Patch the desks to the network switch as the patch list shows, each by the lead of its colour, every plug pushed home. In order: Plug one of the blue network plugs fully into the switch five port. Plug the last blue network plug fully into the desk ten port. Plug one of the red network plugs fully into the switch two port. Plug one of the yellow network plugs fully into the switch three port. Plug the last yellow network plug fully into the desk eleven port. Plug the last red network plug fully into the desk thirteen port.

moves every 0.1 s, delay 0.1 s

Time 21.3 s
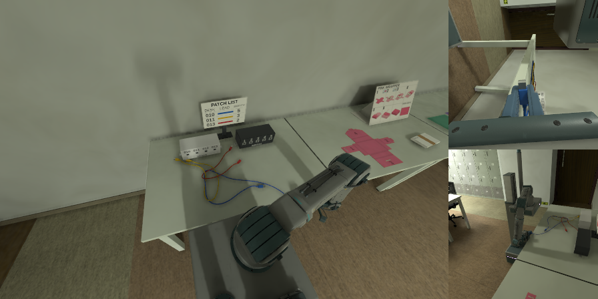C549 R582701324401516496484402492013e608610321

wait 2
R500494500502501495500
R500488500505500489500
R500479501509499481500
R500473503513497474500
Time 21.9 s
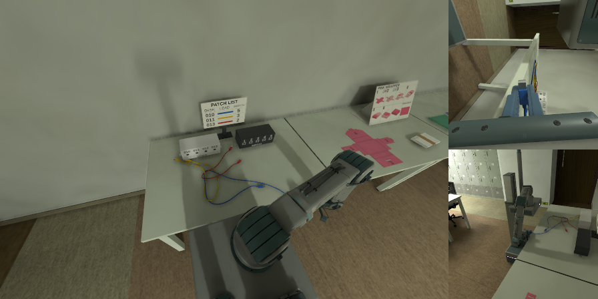C549 R582698324403523498477403489013e607603322

R502474510515487472500
R503480519515476473500
R504488529515467476500
R505492532515463479500
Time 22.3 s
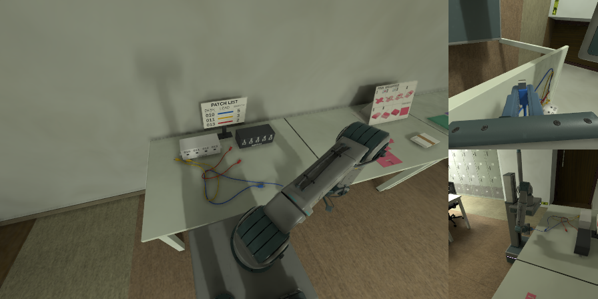C549 R583688329419558490448423463013e595574325

R505493533516462481500
R505493534519462483500
R505493534520462486500e471474503
R506493535521462488500
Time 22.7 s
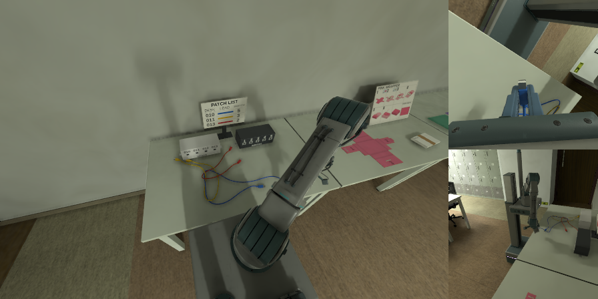C549 R585685342451582472462450422013e578561333

R506494536520461491500
R505494537519461494500
R505495539517461497500
R505496539516460498500
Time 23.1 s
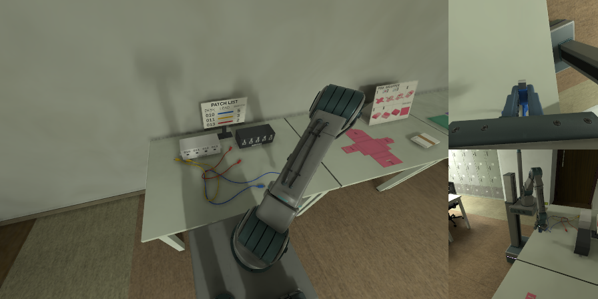C549 R588683357478595477509479403013e570553333

R505497539513460499500
R505497539511460499500
R505498540509459499500
R505499540508459499500
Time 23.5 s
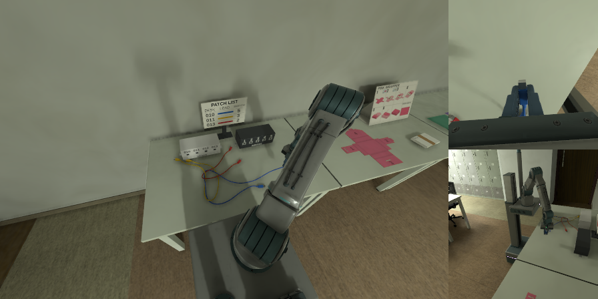C549 R590681374490599487562496422013e570554334

R505499540507459499500e508514506
R505500540506460498500e509516507
R503502543506462498500
R500505546505464499500
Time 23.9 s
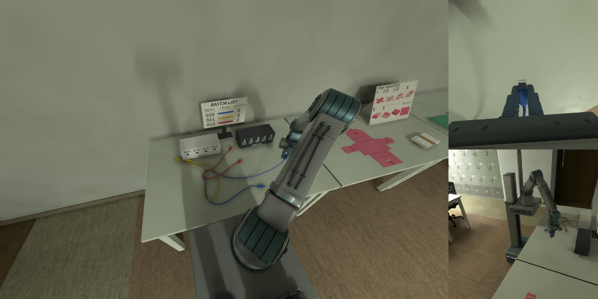C549 R592681391497600493596500471013e573560336

R497510550504470500500
R494515553503476500500
R490518553502484500500
R488518550501490500500
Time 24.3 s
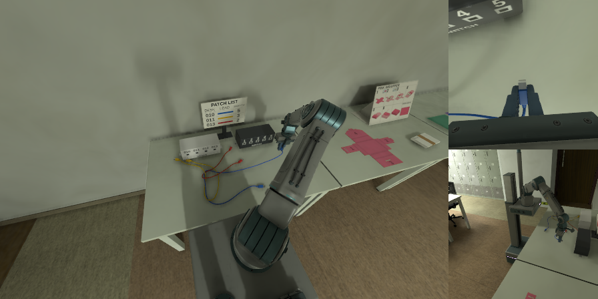C549 R591685412500600498599501515013e575573345

R489513539
R493508526
R497503513501500499500
hold
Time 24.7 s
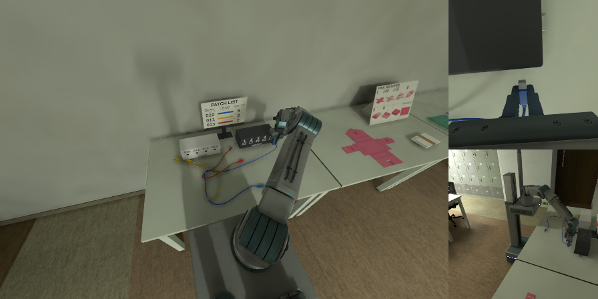C549 R587691428500600498597501524013e570589354

hold
hold
hold
hold
R497504504500499501500
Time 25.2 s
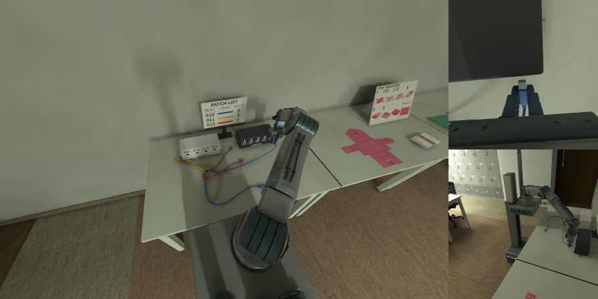C549 R587691430501600499597500525013e570590355

R494508507499498501500
R494508508
R497503508
R499500506
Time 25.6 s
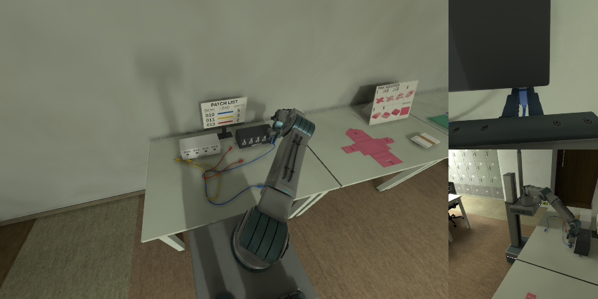C549 R585693432500600498596501526013e568594356

R499499506
R499500507
R499500508
hold
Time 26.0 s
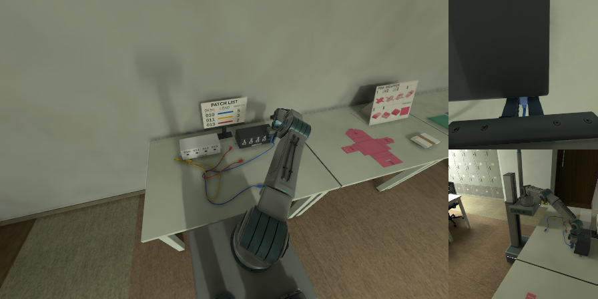C549 R585693435500600498596501526013e567598358

hold
hold
hold
hold
R500501503501500500510
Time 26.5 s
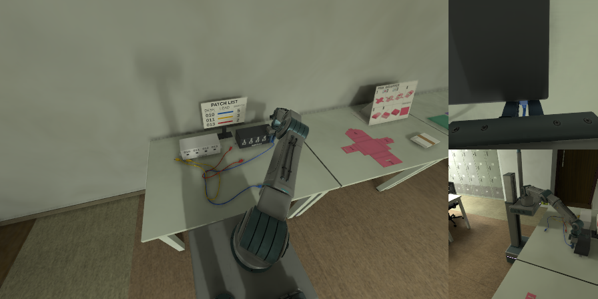C549 R584693436500600498596501526013e566599359

R500501503501500500507
hold
hold
R501500499501500500500
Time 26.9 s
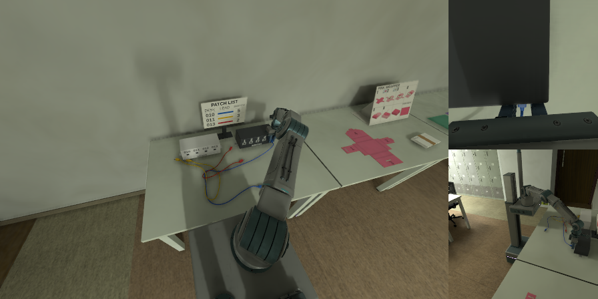C549 R584693436500600498596501526020e566599359

R501500497504500501500
R501500496506501501500
R502499495507501501500
R501500496506501501500
